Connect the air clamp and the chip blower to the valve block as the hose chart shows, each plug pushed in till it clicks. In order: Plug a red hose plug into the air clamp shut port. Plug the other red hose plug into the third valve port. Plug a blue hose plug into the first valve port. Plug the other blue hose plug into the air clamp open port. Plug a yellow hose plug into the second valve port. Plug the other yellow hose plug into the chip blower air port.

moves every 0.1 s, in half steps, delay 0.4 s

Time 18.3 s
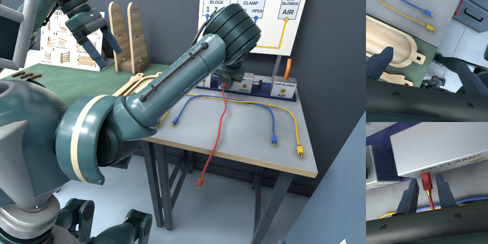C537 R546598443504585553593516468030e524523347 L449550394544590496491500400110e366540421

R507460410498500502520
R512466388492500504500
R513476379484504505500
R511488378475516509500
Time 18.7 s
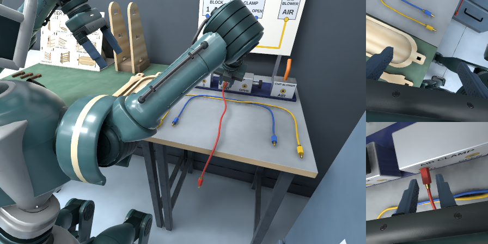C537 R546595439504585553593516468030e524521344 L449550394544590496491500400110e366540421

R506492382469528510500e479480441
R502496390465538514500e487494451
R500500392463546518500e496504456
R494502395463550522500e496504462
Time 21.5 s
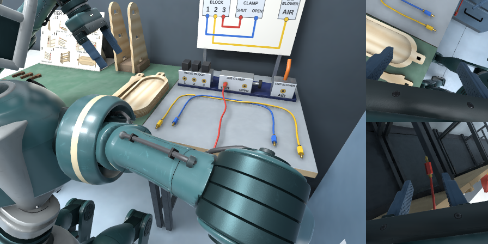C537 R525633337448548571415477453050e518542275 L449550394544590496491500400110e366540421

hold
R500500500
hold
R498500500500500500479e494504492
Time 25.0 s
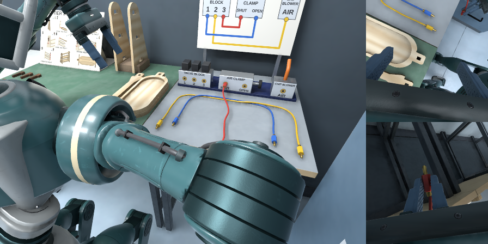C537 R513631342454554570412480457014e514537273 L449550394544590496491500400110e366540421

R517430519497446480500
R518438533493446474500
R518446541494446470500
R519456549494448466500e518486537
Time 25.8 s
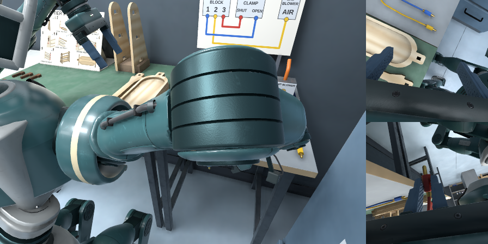C537 R518601342433571524459492409014e511521284 L449550394544590496492500400110e366540421

R518482571512452465500
R516484573514452463500
R514486575516454465500
R514488579520454467500
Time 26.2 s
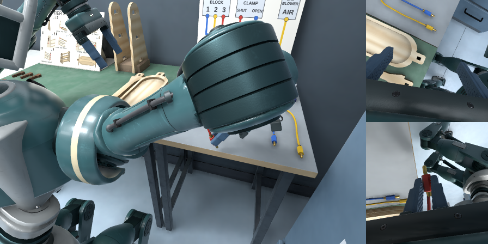C537 R523594354450587501493498400014e515519293 L449550394544590496492500400110e366540420

R512490581524454471500
R507492583528454471500
R505492582529454474500
R501494584529456476500
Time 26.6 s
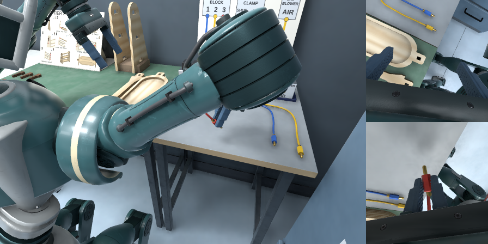C537 R527591369475597496528503404014e520518302 L449550394544590496492500400110e366540420

R495496584531456480500
R489496586535458482500
R485496585537458484500
R481500585537460488500
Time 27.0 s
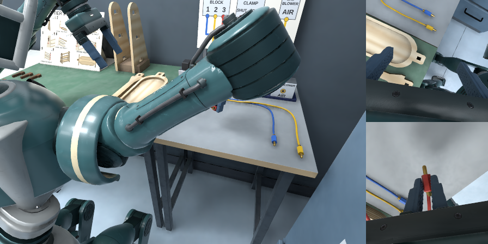C537 R529589386495599509559510420014e523519308 L449550394544590496492500400110e366540421

R475504587535464490500
R471508591530472494500
R467514594526480495500
R473526595518490499500
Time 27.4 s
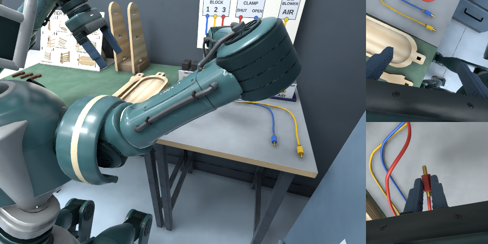C537 R527588404503595531582516445014e527523313 L449550394544590496491500400110e366540421

R481536589
R492536576504502500500
R501532560
R506522540
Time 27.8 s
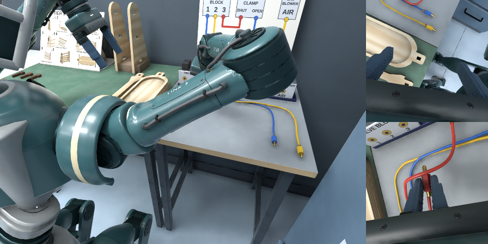C537 R522590423499586551593520468014e530526322 L449550394544590496492500400110e366540420

R507514524
hold
R502500504
hold
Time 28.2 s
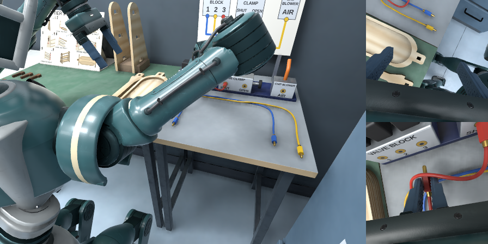C537 R519597439499584554593520470014e528525339 L449550394544590496492500400110e366540421

hold
R497502488
R493504476498500498500
R488502461496500494500
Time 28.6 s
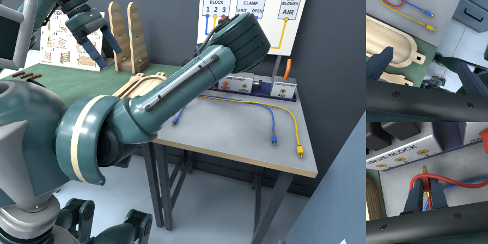C537 R520598442499584555593520470014e527526342 L449550394544590496491500400110e366540421

R485504453497500490500
R483504449497500488500
R485504451497500490500
R488502461496500492500e493486478
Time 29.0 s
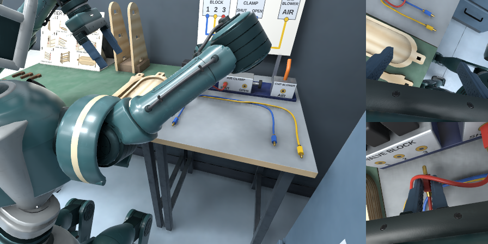C537 R519599440500584554593520470014e527525341 L449550394544590496491500400110e366541421

R493502476e505502482
R497502488
hold
hold
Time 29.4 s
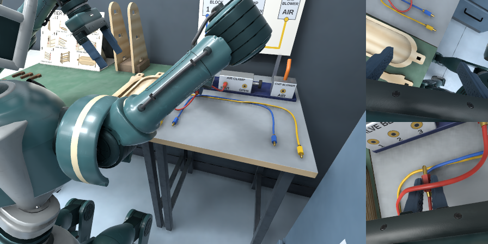C537 R516599430506585553594512470014e524518335 L449550394544590496491500400110e366541421

hold
R503500512500498504500
R509498527502498508500
R516498543505500514500
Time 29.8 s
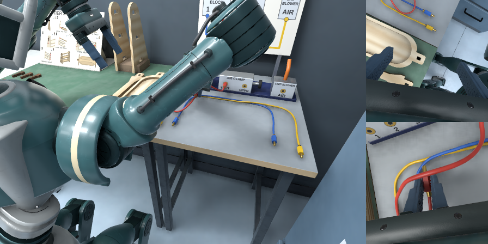C537 R515599427507585552595510469014e524519332 L449550394544590496491500400110e366540421

R519496551507500520500
R519496553507500522500
R517496549507500520500
R512496537505500512500
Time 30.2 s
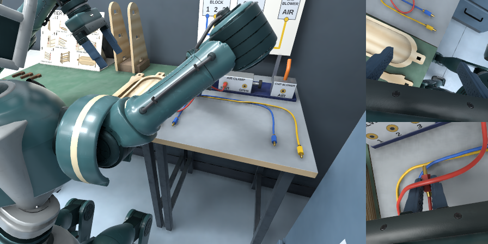C537 R516599430504585552594514470014e526521334 L449550394544590496491500400110e366540421

R509498523504500506500
R505498510
R502500504
hold
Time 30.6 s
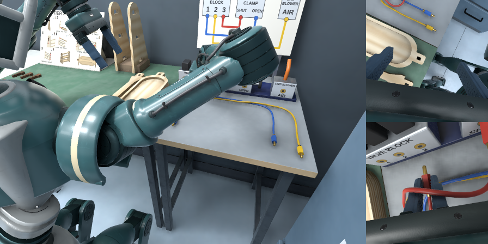C537 R520599441491582556591529471014e531530338 L449550394544590496492500400110e366540421

hold
R502500506
R503500514502502500500
R505500518
R505500518
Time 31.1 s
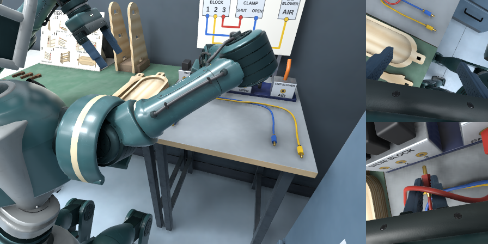C537 R521599443490582557591531471014e532532340 L449550394544590496491500400110e366540421

R505500516
R505500514
R505500514
R505500514
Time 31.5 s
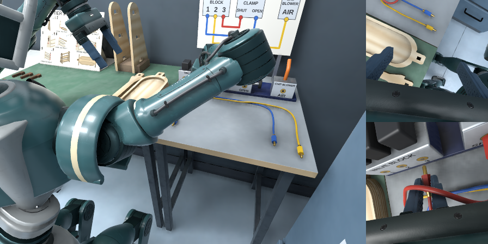C537 R521599445491581558591531471014e531532342 L449550394544590496491500400110e366540421

R505502516
R505502518
R505502520
R505502520
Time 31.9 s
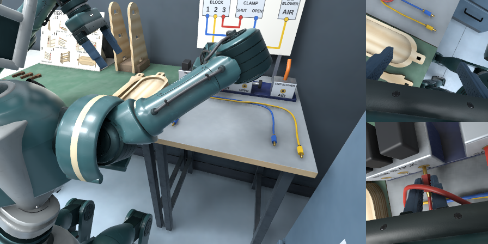C537 R522598448491581558591531471014e531532345 L449550394544590496491500400110e366540421

R505502524
R506500528
hold
hold
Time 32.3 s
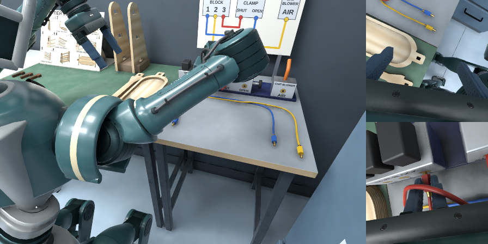C537 R523598450491582557591531471014e530533347 L449550394544590496491500400110e366540421

R503500516
R502502508
R500502500
R498504494
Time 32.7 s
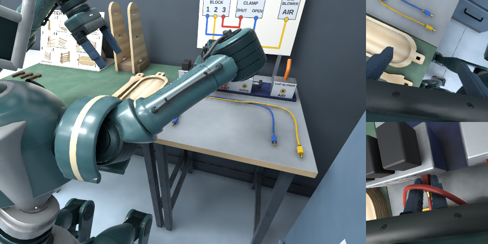C537 R524598451490582556591531470014e530533349 L449550393544590496491500400110e366540421

R496504494
R496502494500500500500
hold
hold
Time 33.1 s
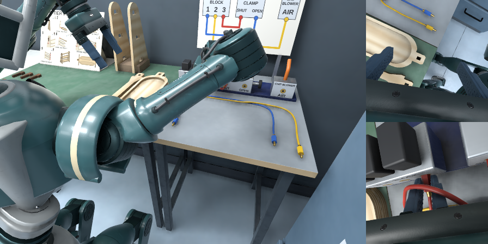C537 R523598451491582557591531471014e530533348 L449550394544590496492500400110e366540421

R498502496498500500516
R498502498
hold
hold
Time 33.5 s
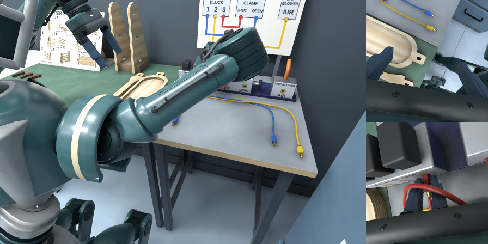C537 R523599451492581559591531471014e530532347 L449550394544590496492500400110e366540421

hold
hold
hold
hold
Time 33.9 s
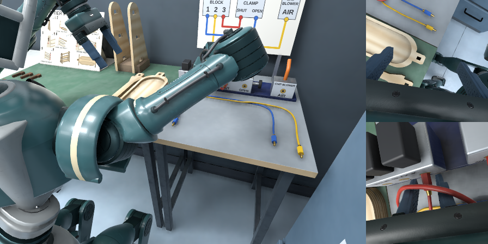C537 R523599451492581558591530470029e530532347 L449550394544590496491500400110e366540421

R501486490
R499468478500498500500
R490442455500496500500
R481428439500488498530
R475432437500462496500
R475450447498436494500
R476468455498422492500
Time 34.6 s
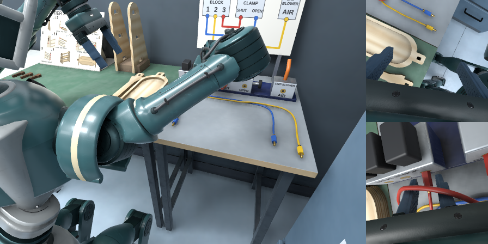C537 R523596449492581558591530471029e530531344 L449550394544590496491500400110e366540421

R474476459501418490500
R474482459501416490500
R474488459502416492500
R474492459504418492500
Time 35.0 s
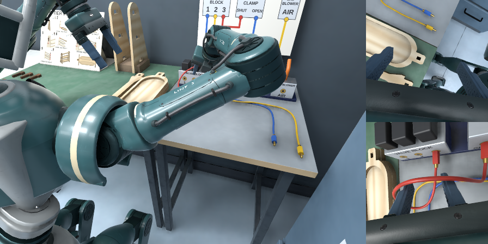C537 R519583437480582554596528494051e534534332 L449550394544590496491500400110e366540421

R474494459504418492500
R474498459504418494500e496504530
R476502459506418494500
R476506459508418496500
